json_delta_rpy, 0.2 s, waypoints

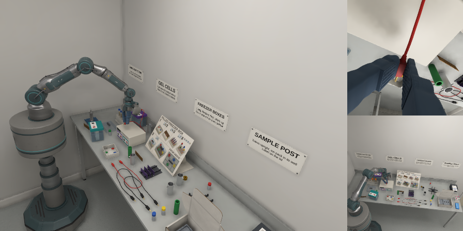R 598 -280 1039, -21 -21 -95, 30 -94 14, 11. Base. Camera -54 -1713 1920, 55 70 -45, 81 -58 8

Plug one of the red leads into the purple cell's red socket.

{"arm": {"position": {"x": -17.8, "y": 3.4, "z": 26.7}, "rotation": {"roll": 1.8, "pitch": 2.6, "yaw": 0.3}, "grip": 0.00}, "base": {"forward": 0.1, "left": 0.0, "turn_left": 0.0}}
